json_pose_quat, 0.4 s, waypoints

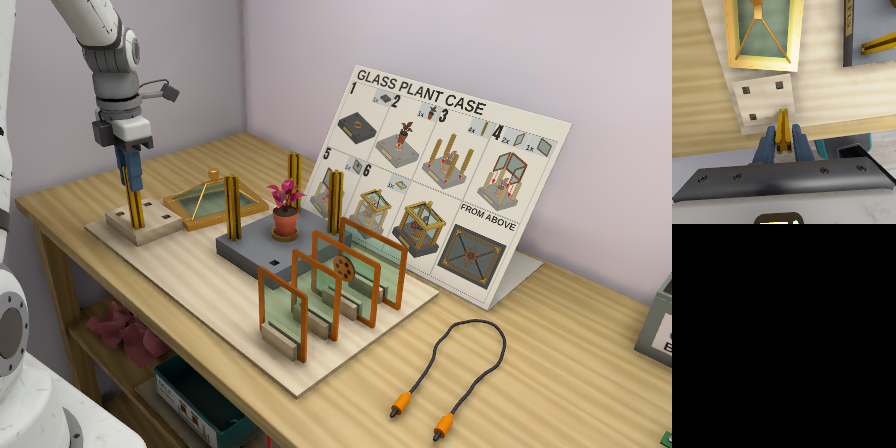R 494 340 128, 0 0 -100, -22 -98 0, 23. Camera -45 -438 563, 73 47 -50, 56 -83 4
{"arm": {"position": [0.494, 0.340, 0.128], "rotation": [0.001, 0.994, -0.110, -0.001], "gripper": 0.023}}

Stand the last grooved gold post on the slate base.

{"arm": {"position": [0.494, 0.340, 0.136], "rotation": [-0.003, 0.994, -0.105, 0.002], "gripper": 0.000}}
